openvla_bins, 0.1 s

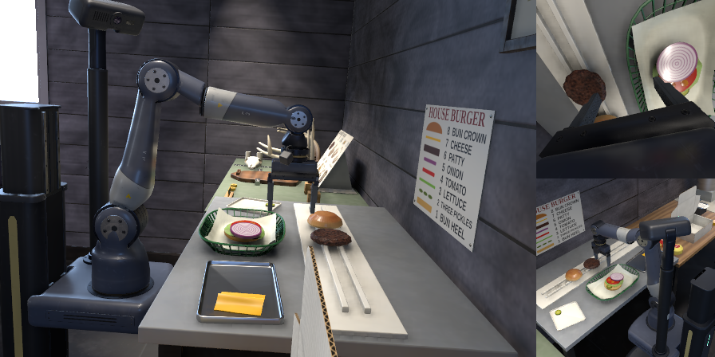R 59 73 1129, -5 98 18, -100 -6 0, 96. Base. Camera 391, 6 -98 -19

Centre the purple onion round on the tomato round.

110 127 128 128 128 128 222 128 128 128
